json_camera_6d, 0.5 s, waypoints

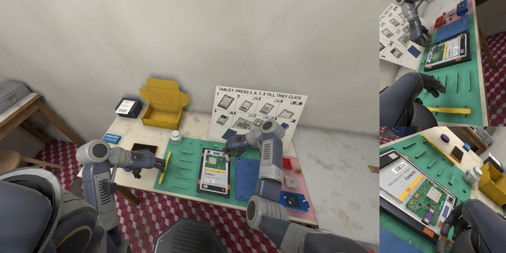R 209 139 734, 0 63 78, -98 -15 11, 1, tips 18 34 106, 19 56 108, 6 43 65, -10 41 58, -21 40 53. L -158 186 587, 0 63 78, -94 26 -20, 78, tips 15 0 124, 24 -93 125, 6 -93 125, -10 -40 66, -21 -39 60. Base. Camera 696, 0 -63 -78
{"right": {"position": [0.209, 0.139, 0.734], "rotation": [-0.187, 0.766, -0.615, -0.982, -0.148, 0.115], "gripper": 0.001, "thumb": [0.018, 0.034, 0.106], "index": [0.019, 0.056, 0.108], "middle": [0.006, 0.043, 0.065], "ring": [-0.010, 0.041, 0.058], "little": [-0.021, 0.040, 0.053]}, "left": {"position": [-0.158, 0.186, 0.587], "rotation": [0.329, 0.735, -0.593, -0.944, 0.260, -0.202], "gripper": 0.078, "thumb": [0.015, 0.000, 0.124], "index": [0.024, -0.093, 0.125], "middle": [0.006, -0.093, 0.125], "ring": [-0.010, -0.040, 0.066], "little": [-0.021, -0.039, 0.060]}, "base": [0.000, 0.000, 0.000]}

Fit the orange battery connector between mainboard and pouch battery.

{"right": {"position": [0.144, 0.196, 0.693], "rotation": [-0.178, 0.767, -0.616, -0.984, -0.139, 0.110], "gripper": 0.000, "thumb": [0.018, 0.037, 0.104], "index": [0.019, 0.053, 0.106], "middle": [0.006, 0.044, 0.064], "ring": [-0.011, 0.042, 0.058], "little": [-0.021, 0.041, 0.052]}, "left": {"position": [-0.159, 0.186, 0.587], "rotation": [0.329, 0.735, -0.592, -0.944, 0.260, -0.202], "gripper": 0.078, "thumb": [0.015, 0.000, 0.124], "index": [0.024, -0.093, 0.125], "middle": [0.006, -0.094, 0.125], "ring": [-0.010, -0.040, 0.066], "little": [-0.021, -0.039, 0.060]}, "base": [0.000, 0.000, 0.000]}
